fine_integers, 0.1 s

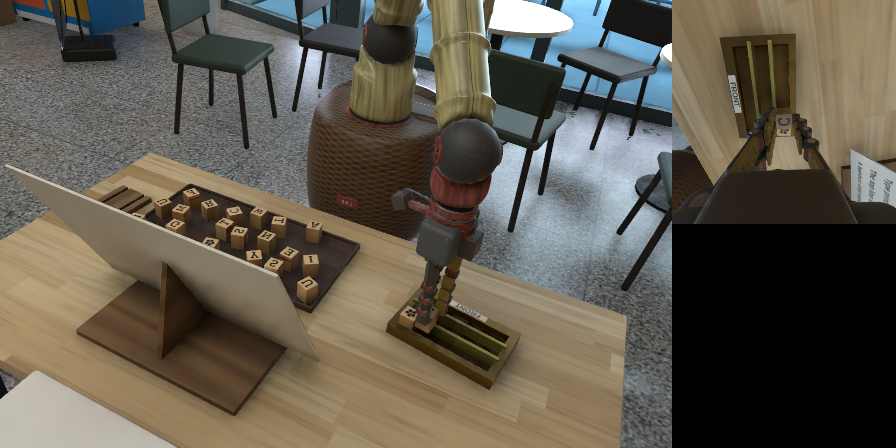R 633 323 77, -1 0 -100, 98 -19 -1, 25. Base. Camera 1265 405 668, -75 -30 -59, -42 90 7
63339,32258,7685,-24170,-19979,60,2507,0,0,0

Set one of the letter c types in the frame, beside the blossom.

63271,32227,6760,-24174,-19982,45,24,0,2,0
